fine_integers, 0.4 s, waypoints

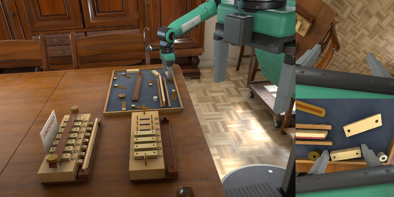R 403 -510 22, 0 0 -100, 8 -100 0, 76. L 483 398 388, 0 0 -100, -33 94 0, 110. Base. Camera 685 733 576, -12 -87 -48, -98 17 -6
40349,-51008,2211,-31386,-1213,-70,7629,48347,39817,38815,5309,-30941,52,11000,0,0,0

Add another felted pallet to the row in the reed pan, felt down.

40343,-51011,2212,-31382,-1216,-77,3629,48330,39827,38820,5309,-30939,63,11000,11,-15,-1
